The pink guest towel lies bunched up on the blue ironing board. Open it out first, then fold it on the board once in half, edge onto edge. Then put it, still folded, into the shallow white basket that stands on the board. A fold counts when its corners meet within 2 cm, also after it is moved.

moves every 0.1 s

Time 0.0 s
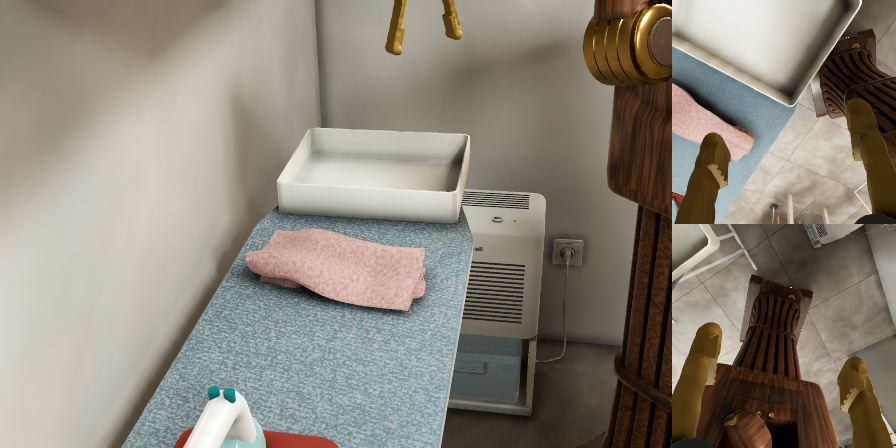C529 R594599636500600500585500553100e668545654 L526610587502600499584499553100e595523567

R502500499 L501500498500500500495
L497502491501497500500
L490507481503492499488
L482514466505486498500
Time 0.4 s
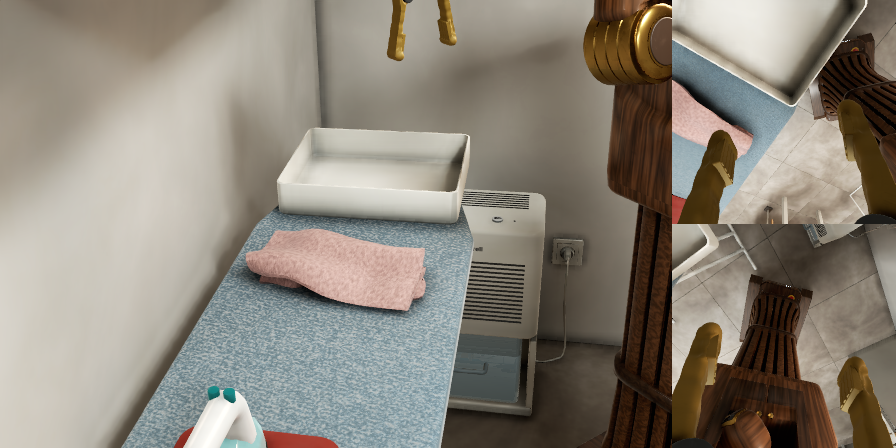C529 R594599637500600500585500553100e668545655 L525612584502600501581498558087e593523566

L474520452506480497490
L468524442507476497500
L466526437508474496491e438506486
L465527436508473497500e436511487
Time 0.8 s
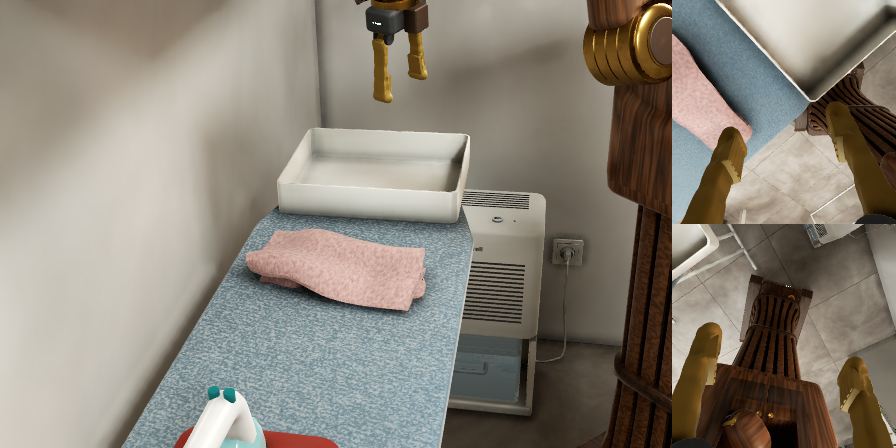C529 R594599636500600500585500553100e668545655 L516619567505599510565489575070e578521557

L465527436508473497490e436517492
L464527436508473497500e437520488
L464527435508473497491e437524481
L463527435508473497500e440528476
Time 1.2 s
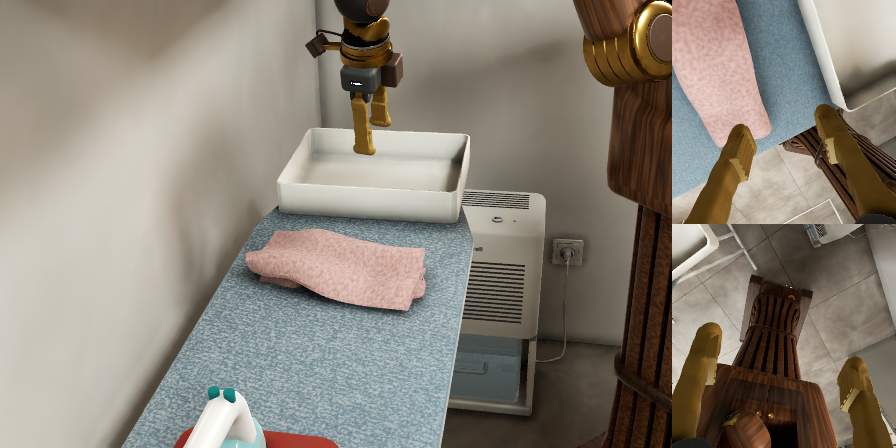C529 R594599637500600500585500553100e668545655 L503630543504597524533476591052e558525547

L463527435508473497491e442533478
L463526436508473497500e445537479
L464526438507473497495e450539474
L468522445507477498500e460535473
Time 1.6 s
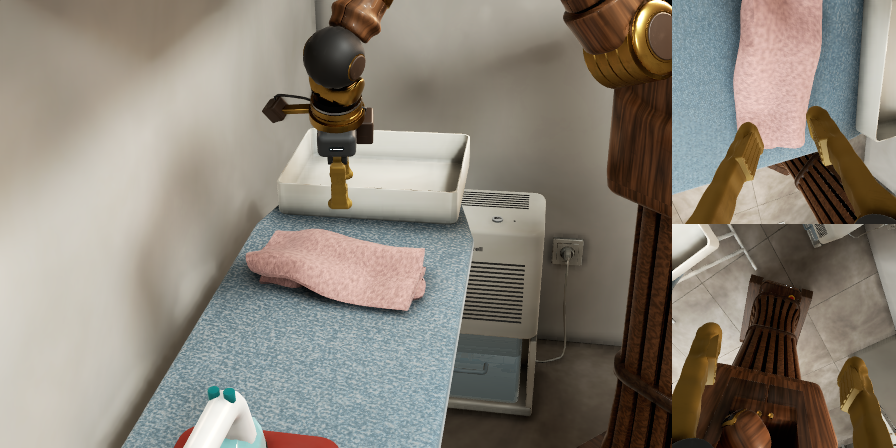C529 R594599637500600500585500553100e668545655 L491640521499594534501466594040e540536534

L475518455505481498500
L484511470504488499500
L492505485
hold
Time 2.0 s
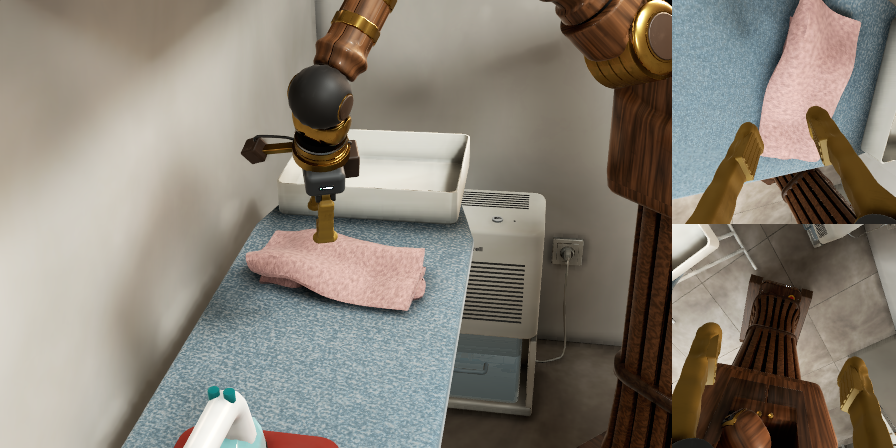C529 R594599636500600500585500553100e668545655 L486644511496593538488462592040e533544524

L500499498500499501500
hold
L500499499500500500503
L497506503502500500500e491509513
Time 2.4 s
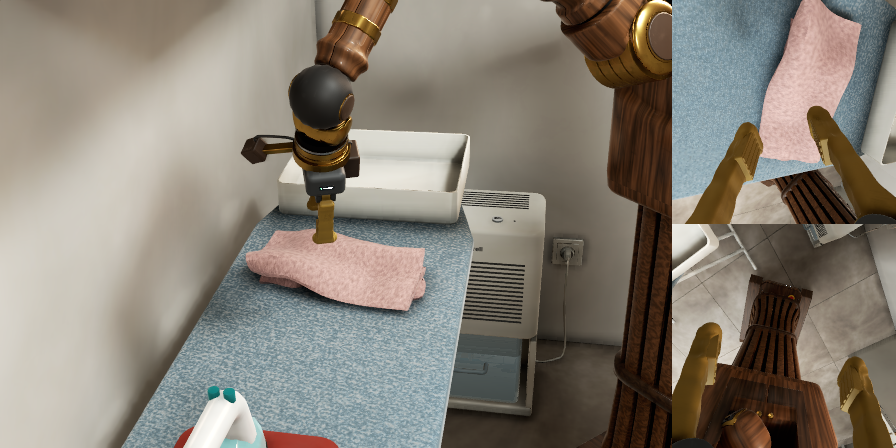C529 R594599636500600500585500553100e668545655 L485644511495593538488462592043e533544524

L491517509505499501507e484518511
L484532516509498502500e478529501
L478544522512498502500
L478550522513498502500
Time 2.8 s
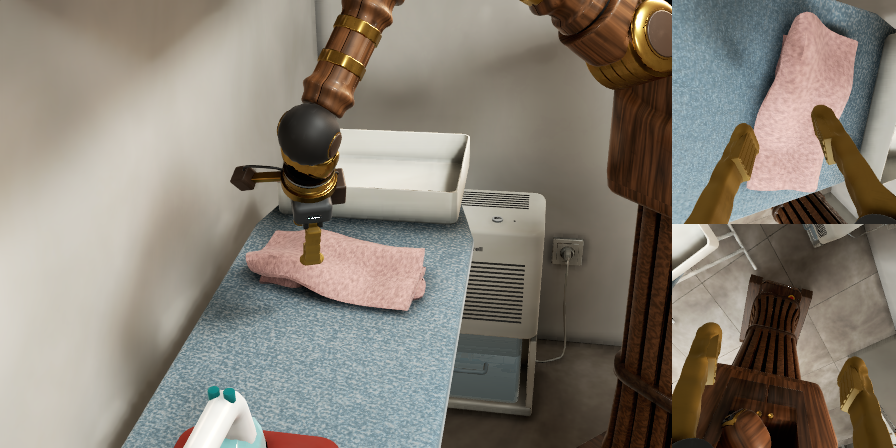C529 R594599636500600500585500553100e668545655 L479656517493588547487452587048e527552522

L483549518511498502500
L490544511509498502500
L496538505506499502500
L500527501
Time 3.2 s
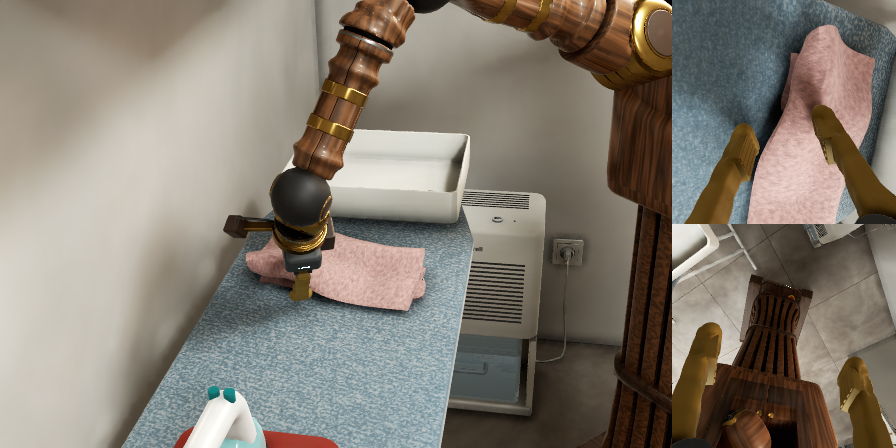C529 R594599636500600500585500553100e668545655 L475671521491582556487443581048e522565513

L501514499
hold
L501500499
hold
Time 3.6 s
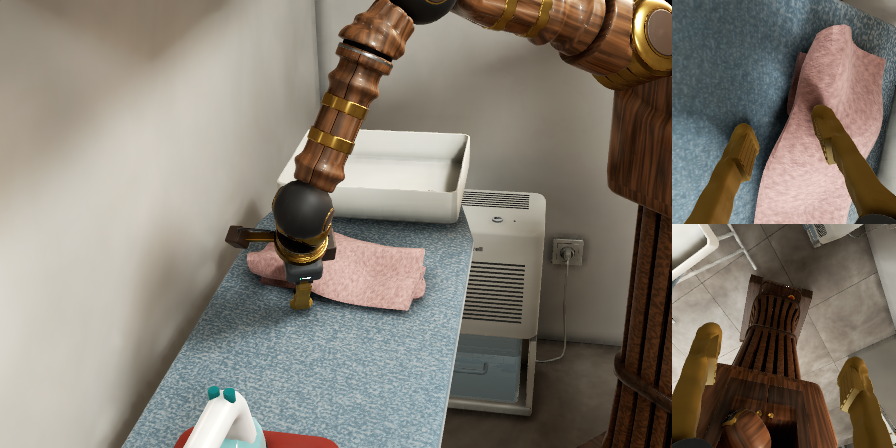C529 R594599636500600500585500553100e668545655 L475673521490582556487443581048e521568511

hold
hold
hold
L503498498
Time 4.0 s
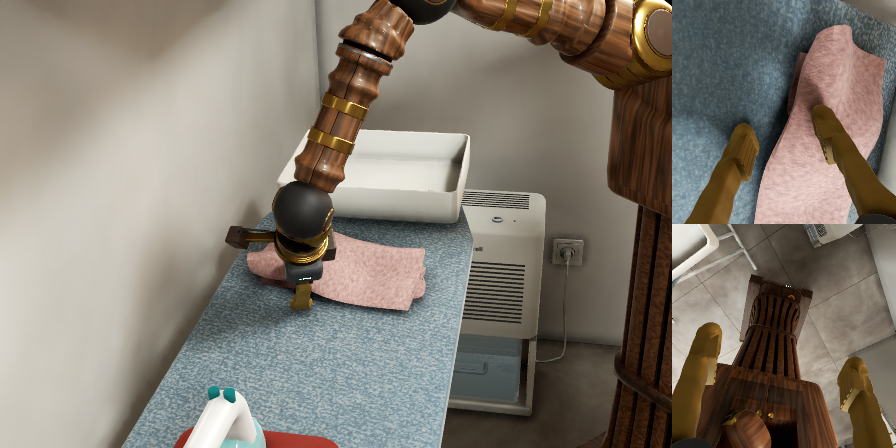C529 R594599636500600500585500553100e668545655 L475674521490582556487443581048e521568511

hold
hold
L501499498
hold
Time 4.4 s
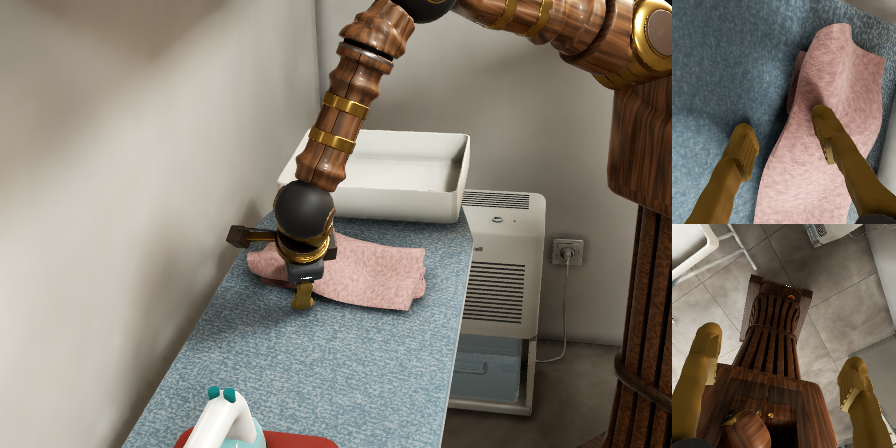C529 R594599636500600500585500553100e668545655 L476673521490582556487443581048e521568511

hold
hold
hold
L502502498
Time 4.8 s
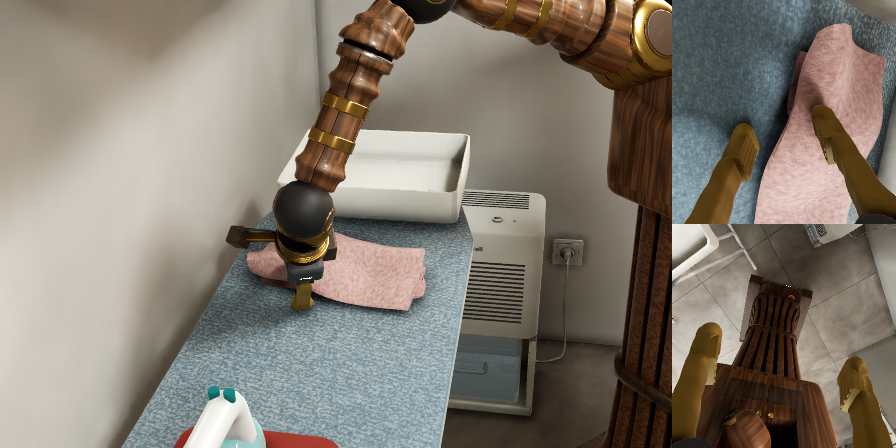C529 R594599636500600500585500553100e668545655 L476673521490582556487443581048e521568511

L502504498
L501506499
R502500499 L501499499500500500503
L501499499500500500503
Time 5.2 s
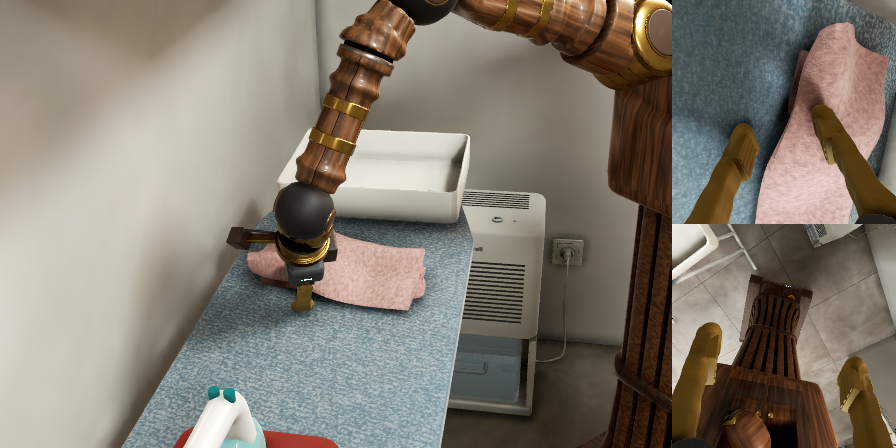C529 R594599637500600500585500553100e668545655 L476674521490582556487443581050e521568511

hold
hold
hold
hold
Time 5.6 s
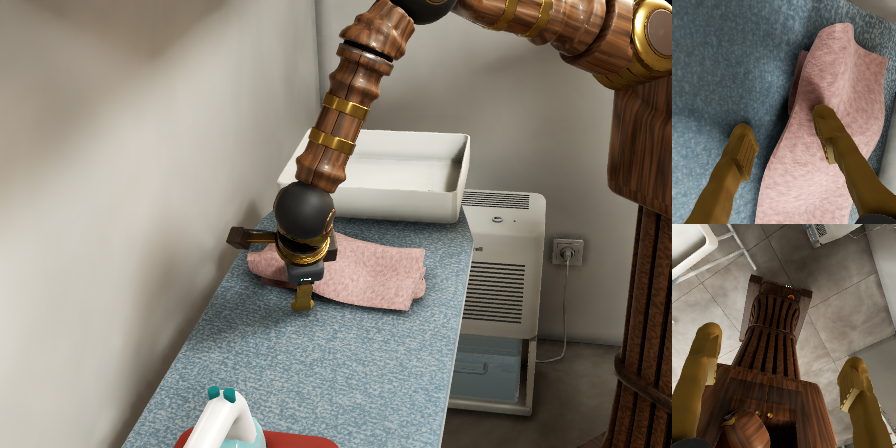C529 R594599637500600500585500553100e668546655 L476674521490582556487443581050e521568511

L505498505502500500500
L508497511505500500500
L510496514510501500500e498504501
L510495511515501501500e497510497
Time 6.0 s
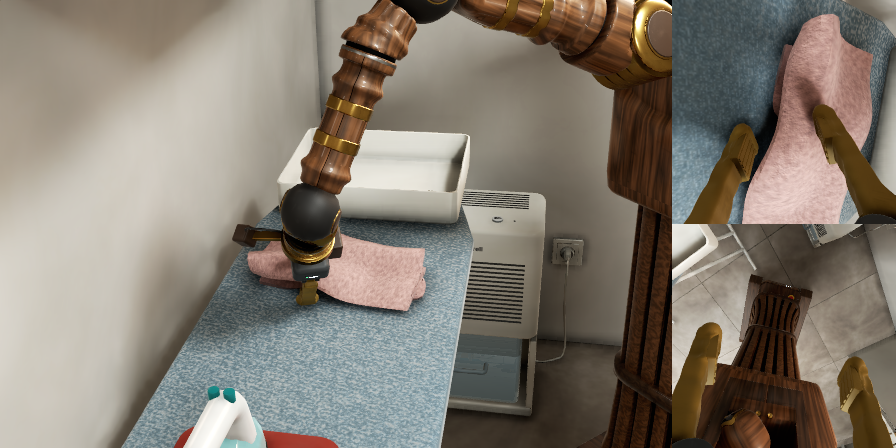C529 R594599637500600500585500553100e668546655 L478673525490578562487438577050e522568511

L508494506520500502500e496518491
L507494503524500503500e495526488
L506493501526500504500e496530484
L506493501527500504500e497533483
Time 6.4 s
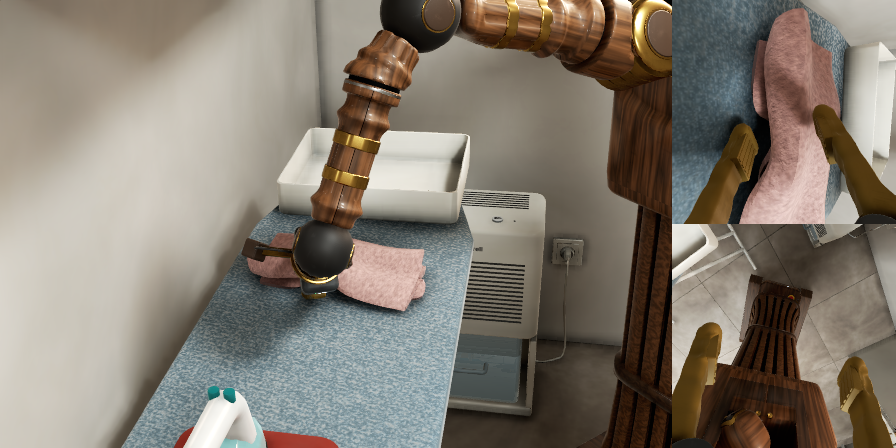C529 R594599637500600500585500553100e668546655 L480671527487558581491418557050e521575506

L506493500527500503500e498535483
L507493501525500503500
L509494506519500502500
L511496513512500502500
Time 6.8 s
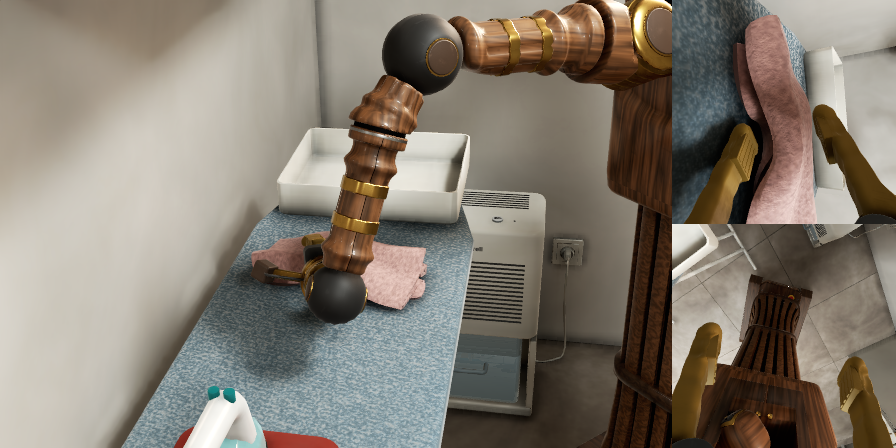C529 R594599636500600500585500553100e668545655 L482669528485534593494406533050e521586500

L513497518506500501500
L513498518
L510499512
hold
